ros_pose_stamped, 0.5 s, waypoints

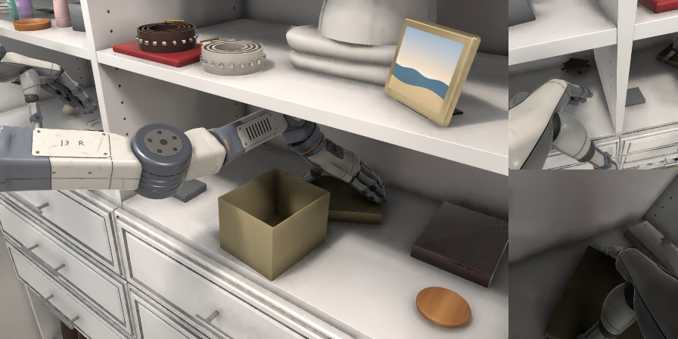R 649 -420 13, 22 10 -97, 51 -86 3, 96, tips 16 -37 106, 25 133 108, 4 135 117, -16 136 106, -36 121 89. L 319 -28 181, 9 -46 -88, -99 -15 -3, 96, tips 15 12 123, 21 -106 124, 4 -106 125, -13 -107 122, -28 -104 102. Camera -56 -760 481, 69 54 -48, 62 -79 0
right_pose: {position: {x: 0.6493, y: -0.4198, z: 0.0126}, orientation: {x: -0.958, y: -0.262, z: -0.117, w: 0.019}}
right_gripper: {position: 0.0960}
right_thumb: {thumb_x: 0.0155, thumb_y: -0.0369, thumb_z: 0.1055}
right_index: {index_x: 0.0247, index_y: 0.1331, index_z: 0.1080}
right_middle: {middle_x: 0.0040, middle_y: 0.1349, middle_z: 0.1167}
right_ring: {ring_x: -0.0161, ring_y: 0.1359, ring_z: 0.1061}
right_little: {little_x: -0.0363, little_y: 0.1207, little_z: 0.0886}
left_pose: {position: {x: 0.3187, y: -0.0277, z: 0.1810}, orientation: {x: 0.733, y: -0.635, z: 0.193, w: 0.149}}
left_gripper: {position: 0.0960}
left_thumb: {thumb_x: 0.0150, thumb_y: 0.0120, thumb_z: 0.1231}
left_index: {index_x: 0.0211, index_y: -0.1056, index_z: 0.1242}
left_middle: {middle_x: 0.0040, middle_y: -0.1062, middle_z: 0.1253}
left_ring: {ring_x: -0.0126, ring_y: -0.1069, ring_z: 0.1215}
left_little: {little_x: -0.0282, little_y: -0.1044, little_z: 0.1022}

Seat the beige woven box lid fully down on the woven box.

right_pose: {position: {x: 0.6487, y: -0.4009, z: 0.0091}, orientation: {x: -0.942, y: -0.312, z: -0.118, w: 0.021}}
right_thumb: {thumb_x: 0.0149, thumb_y: -0.0365, thumb_z: 0.1063}
right_index: {index_x: 0.0246, index_y: 0.1307, index_z: 0.1097}
right_middle: {middle_x: 0.0050, middle_y: 0.1348, middle_z: 0.1167}
right_ring: {ring_x: -0.0161, ring_y: 0.1339, ring_z: 0.1078}
right_little: {little_x: -0.0373, little_y: 0.1224, little_z: 0.0863}
left_pose: {position: {x: 0.3190, y: -0.0278, z: 0.1808}, orientation: {x: 0.733, y: -0.635, z: 0.192, w: 0.149}}
